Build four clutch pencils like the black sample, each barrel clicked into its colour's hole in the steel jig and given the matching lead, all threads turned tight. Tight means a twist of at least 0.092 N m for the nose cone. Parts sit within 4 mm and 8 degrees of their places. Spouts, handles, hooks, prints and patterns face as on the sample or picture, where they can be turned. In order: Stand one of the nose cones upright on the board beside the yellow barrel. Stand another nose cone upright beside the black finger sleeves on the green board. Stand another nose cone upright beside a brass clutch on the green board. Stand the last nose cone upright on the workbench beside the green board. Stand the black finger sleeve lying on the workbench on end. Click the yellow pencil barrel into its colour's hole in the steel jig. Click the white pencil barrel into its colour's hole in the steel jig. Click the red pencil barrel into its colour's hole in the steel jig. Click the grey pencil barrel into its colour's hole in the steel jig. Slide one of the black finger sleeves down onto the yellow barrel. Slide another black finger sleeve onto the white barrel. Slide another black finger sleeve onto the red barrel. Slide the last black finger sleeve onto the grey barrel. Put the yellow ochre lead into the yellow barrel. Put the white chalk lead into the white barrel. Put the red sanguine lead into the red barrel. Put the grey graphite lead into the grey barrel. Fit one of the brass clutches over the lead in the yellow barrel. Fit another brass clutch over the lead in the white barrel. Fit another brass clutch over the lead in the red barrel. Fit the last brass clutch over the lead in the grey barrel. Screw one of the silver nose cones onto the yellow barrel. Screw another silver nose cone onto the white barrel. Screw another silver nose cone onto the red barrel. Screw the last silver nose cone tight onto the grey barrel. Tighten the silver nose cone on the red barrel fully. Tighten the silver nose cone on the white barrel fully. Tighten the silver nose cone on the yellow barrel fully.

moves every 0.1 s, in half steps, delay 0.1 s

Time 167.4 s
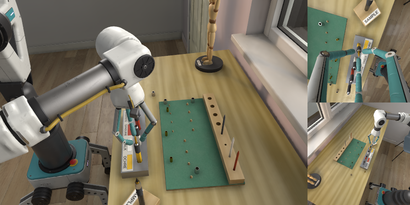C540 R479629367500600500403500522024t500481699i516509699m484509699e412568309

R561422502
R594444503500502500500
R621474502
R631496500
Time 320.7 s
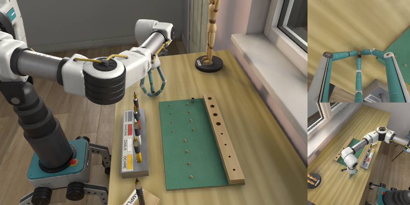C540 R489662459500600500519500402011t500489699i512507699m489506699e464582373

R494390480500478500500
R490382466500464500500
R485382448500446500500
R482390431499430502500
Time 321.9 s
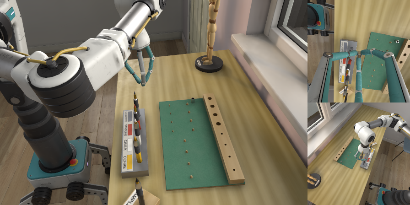C540 R481624423500600501599500485011t500489699i512507699m489506699e449564339

R475486399497396501500
R476492407497402501500
R480504426499420502500
R485512448500442500500
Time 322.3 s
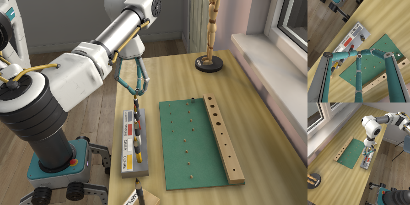C540 R478623407500600500591500542011t500489699i512507699m489506699e438565327

R491512472500466500500
Rt500508498i488494496
hold
hold
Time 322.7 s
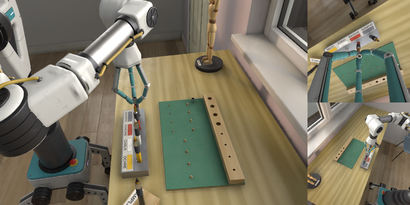C540 R476625401500600501581500559011t500489699i511507699m489506699e435566324

hold
R494502504
R489506504498502499500
R489514504
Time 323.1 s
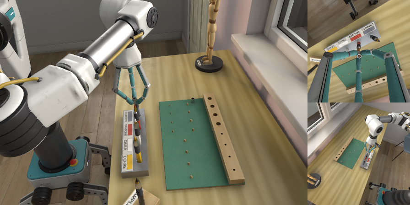C540 R476625401500600500581500559011t500489699i511507699m489506699e435566324

R492518503
R496526503500500500500e494504495
R497532501
R497536501
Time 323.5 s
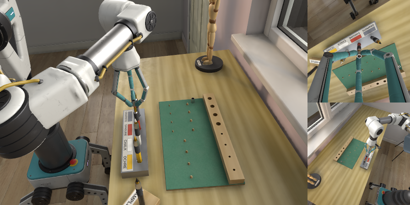C540 R475629402500600500581500558011t500489699i511507699m489506699e435567324

R497536501
R497530501i490493495m512494495
R499520502
R499510502
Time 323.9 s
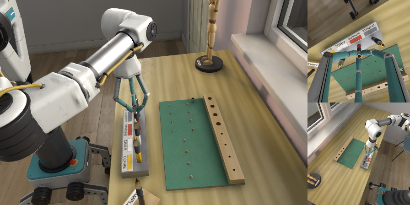C540 R475635401500600500581500558011t500489699i511507699m489506699e434568323

hold
hold
R496502503500548500500t500509497i487493496m513494496
R496502503500596500500t500511496i486492495m514493495
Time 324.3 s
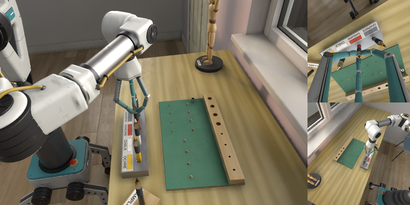C540 R475635402500600500582500558011t500489699i511507698m490506698e434568323

R496502503500636500500m514492495
R498502504500650500500i485492494e497500496
R498502504500654500500m514491494
R498502504500654500500
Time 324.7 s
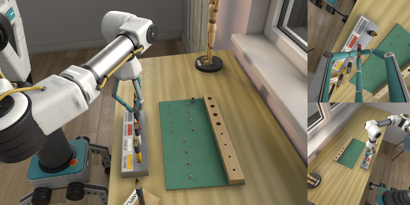C540 R475635402500600500599500490011t500490699i512507698m490507699e434569324

R498502504500656500500
R498502504500656500500
R498502504500656500500e496500498
R499502502500656500500
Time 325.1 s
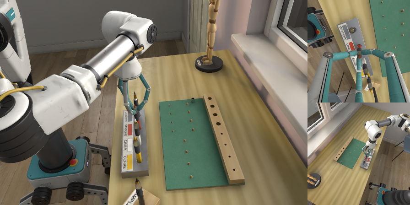C540 R475635402500600500556500417011t500490699i512507698m490507698e435569324

R499502502500656500500
R499502502500656500500
R499502502500656500500i484493495m513490495
R500502500500656500500e495500496
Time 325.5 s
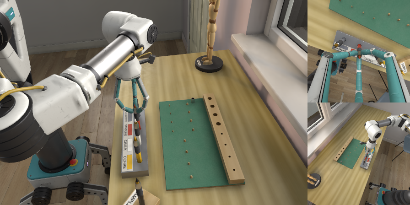C540 R476635402500600500472500404011t500490699i512507698m490507698e435570324

R500502500500656500500
R500502500500654500500
R497502501500654500500
R497502501500656500500i486491494m515492494
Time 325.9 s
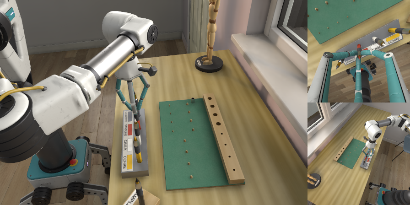C540 R476635402500600500409500459011t500490699i510508698m489506699e434569324

R497502501499656502500e497500496
R497502501499656502500
R497502501499656502500
R496502500500656500500
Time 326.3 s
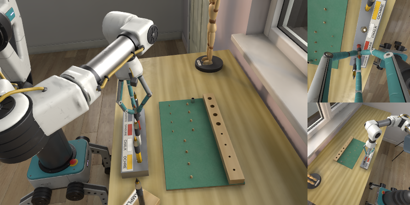C540 R476635402500600500410500544011t500490699i511507698m489506699e435569324

R496502500500656500500
R496502500500656500500e494502495
R496502500500654500500
R496502500500646500500
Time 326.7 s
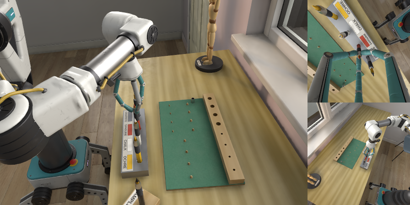C540 R476636402500600500476500597011t500490699i511507698m489506699e434570323

R497500501500606500500
R497500501499560502500t500508497i489494496m511493496
R496500503499518502500t500503499i496498499m504498499
R498500504500488500500t500499500i501500500m499500500
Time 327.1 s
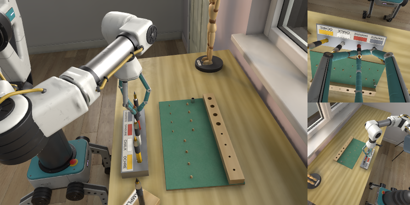C540 R476635401500600500531500595011t500490699i511507698m489506699e434570324

R498500504500442500500t500499500i501501500m499501500
R496500503500398500500t500498500i502501500m499501500e495496496
R496500503500364500500t500498500i502501500m498501500
R496498503500350500500t500494500i504502500m496503500
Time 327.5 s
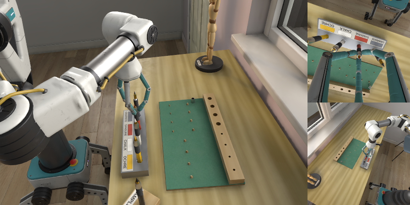C540 R476636402500600500497500600016t500487699i513508699m487507699e434570323

R496496503500344500500t500494500m496503500
R499496502500342500500m497502500
R499498502500342500500i501500500e495496496
R499498502500342500500i501500501
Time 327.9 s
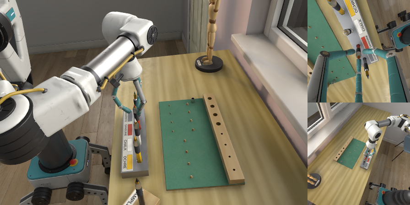C540 R476636402500600500421500561026t500481699i516510699m483510699e434570324

R496498503500344500500t500499501
R496498503500344500500
R496498503500344500500
R499498502501342498500e496496498
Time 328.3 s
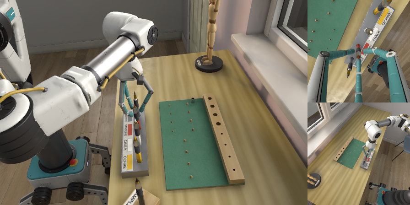C540 R475636402499600500403499477027t500480700i517510700m483510699e435570324

R499498502501342498500
R499498502501342498500
R497498501500344500500
R497498501500344500500
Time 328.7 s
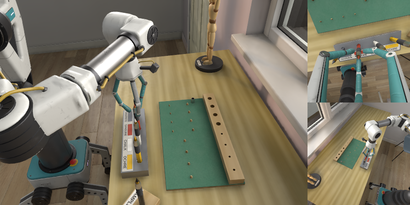C540 R476636402500600500457500410027t500480700i517510700m483510699e434569324

R497498501500344500500e495496496
R498496504500342500500
R498496504500342500500
R498498504500342500500
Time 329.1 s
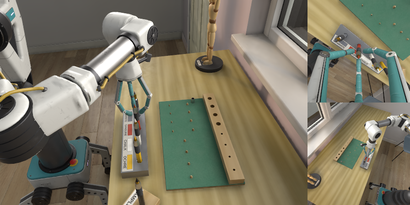C540 R476636402500600500543500410027t500480700i517510700m483510699e435569324

R497498501500342500500
R497498501500344500500t500502500i498499500m502499501e495498496
R497498501500344500500t500505498i495497498m504498499
R499498502500344500500t500502499i498499500m501499500
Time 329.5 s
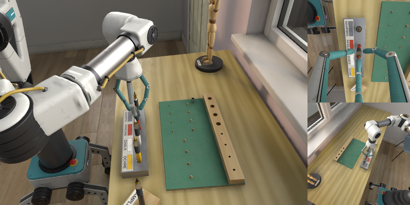C540 R476636402500600500597500476025t500481700i517510700m484510700e434569324

R499498502500342500500
R499498502500350500500t500501501i500500501m501499501e496498498
R496498503500392500500t500503500i496498500m503498500
R496498503500440500500t500504500i496497500m504498500
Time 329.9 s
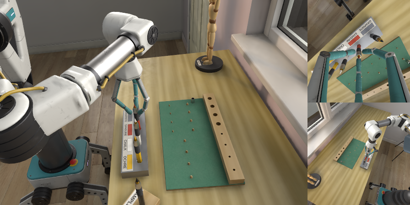C540 R476636402500600500581500559021t500483699i515509699m485508700e434569324

Rt500502499i497498499m503499499
Rt500506498i493496497m508496497
Rt500509497i488493495m513493495
Rt500511496i486492494m515491494
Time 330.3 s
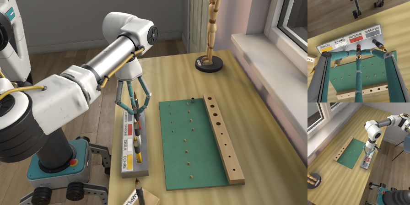C540 R476636402500600500570500571012t500488698i511506699m489506699e434569324

Rt500510497
hold
hold
Ri487492495m514493495
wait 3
R496496503500508500500
R496496503500546500500
R496496503500590500500
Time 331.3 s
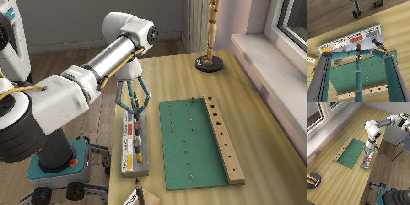C540 R475636402500600500575500566011t500488698i510506698m490507699e434569324

R499496502498624499500
R499496502498640499500e497498496
R499496502500646500500
R499496502500648500500
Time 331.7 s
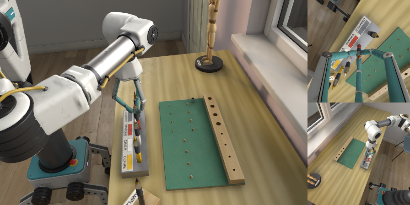C540 R476636402500600500600500499011t500488698i511506699m490507699e435569324

R497496501500648500500
R496496503500648500500
R496496503500646500500i485494495m512491495e495500496
R496496503498646499500
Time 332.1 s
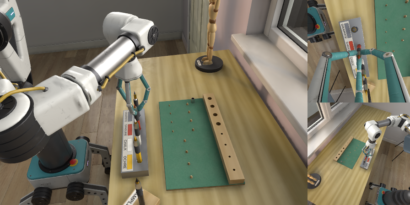C540 R476636402500600500566500425011t500488698i511506699m490507699e435569324

R497496501498648499500
R497498501498648499500
R497498501501648498500
R497498501501648498500e494498495
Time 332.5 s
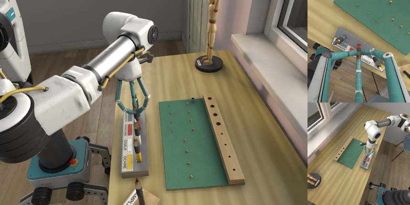C540 R476636402500600500489500401011t500488698i510506699m490506699e435570324

R499496502500648500500
R499496502500648500500
R498498504500646500500
R496498503500646500500m514492494
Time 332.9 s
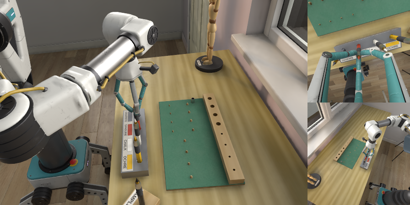C540 R476636402500600500419500442011t500488698i510507699m489506699e434570324

R496498503500648500500e496500498
R497498501500648500500
R497496501500648500500
R497498501500648500500
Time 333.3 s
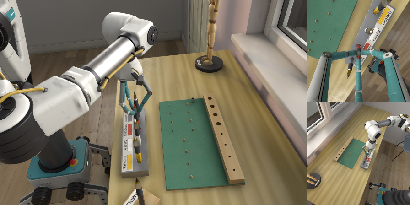C540 R476636402500600500402500521011t500488698i510507699m490506699e434570324

R497498501500648500500
R496498503500648500500e498498499
R498498504500646500500
R498496504500646500500
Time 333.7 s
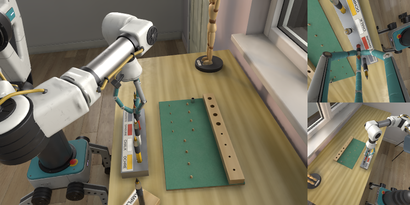C540 R475636402500600500450500587011t500488698i510507699m490506699e434570323

R499496502500646500500
R499498502500640500500
R497498501500602500500
Rt500507498i490494496m510494496
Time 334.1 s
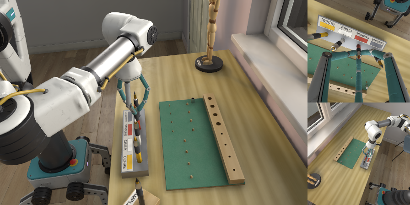C540 R476636402500600500524500597011t500488698i510507699m490506699e434571324

R497496501500516500500t500502499i497498499m504498499
R497496501500486500500t500499500i501500500m499500500
R499496502500440500500t500499500i501501500m499501500e495494496
R498496504500396500500t500498500i501501500m498501500
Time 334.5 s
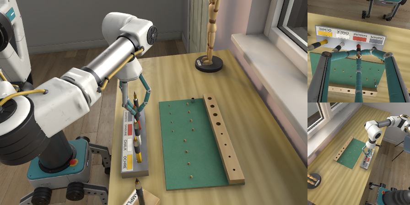C540 R476636402500600500522500598014t500487698i512507699m488507699e434571324

R498496504500364500500t500498500i502501500
R496496503498350499500t500496500i503502500m497502500
R497498501498344499500i503502500m497502500
R497498501498342499500i503501500m497502500e498496499
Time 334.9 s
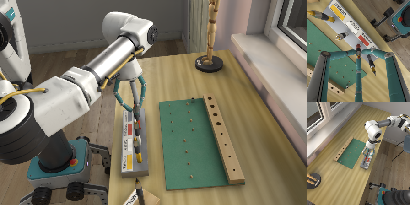C540 R476636402500600500446500584021t500483698i515509699m485509699e434570324

R497498501500342500500t500498501m498501500
R499498502500344500500t500498501i502500500
R497498501500344500500
R497496501500344500500m499500500e495496496
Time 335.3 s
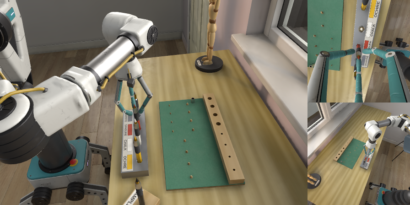C540 R476636402500600500401500511026t500481699i517510699m483510699e434570324

R496496503500342500500
R498496504500342500500
R498498504500342500500
R499498502500342500500
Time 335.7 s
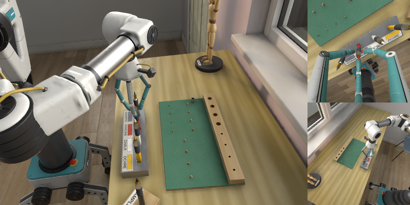C540 R476636402500600500430500429026t500481699i517510699m483510699e435570324

R497498501500344500500e495496496
R497498501500344500500
R497496501500344500500
R497498501500342500500
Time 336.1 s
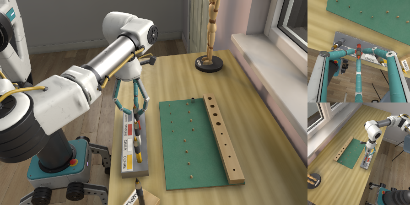C540 R475636402500600500510500401026t500481699i517510699m483510699e435569324

R499498502500342500500
R497498501500342500500e496496498
R498498504500342500500
R498496504500344500500t500501500i498499500m502499500
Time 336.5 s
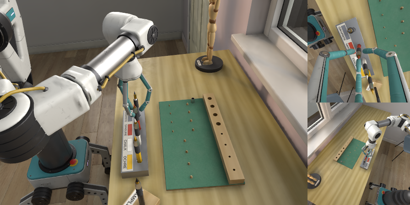C540 R476636402500600500584500446026t500481699i517510699m483510699e435569324

R496498503500344500500t500504499i495497499m505497499
R497498501500344500500t500501500i499499500m502499500
R497498501500342500500t500504499i496498499m504498499e496498498
R497498501500350500500t500501501i499500501m501500501
